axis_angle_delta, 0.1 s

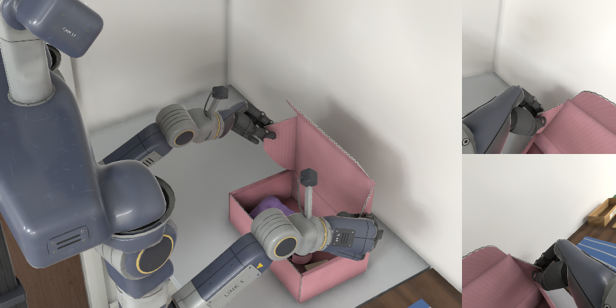R 547 -204 196, 69 50 -52, 59 -81 2, 0, tips 16 39 124, 22 52 126, 4 53 124, -12 51 121, -28 49 109. L 548 107 197, 69 -51 -52, -60 -80 -1, 0, tips 16 -39 124, 21 -53 125, 3 -52 125, -13 -51 121, -28 -50 109. Base. Camera -195 -910 1183, 41 65 -64, 85 -53 1

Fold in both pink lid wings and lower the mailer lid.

right position: -0.6 2.0 -0.4; rotation: 0.04 -0.04 -1.00 8.3; gripper: 0.1; thumb: 0.1 1.3 -0.4; index: -0.1 -1.0 -0.4; middle: 0.0 -0.2 -0.1; ring: 0.0 -0.2 -0.1; little: 0.1 0.1 0.0
left position: -0.6 -1.8 -0.4; rotation: -0.07 0.01 1.00 8.3; thumb: 0.1 -1.1 -0.4; index: 0.0 0.8 -0.3; middle: 0.0 0.3 -0.1; ring: 0.0 0.2 -0.1; little: 0.0 0.0 0.0
base: 0.0 0.0 0.0
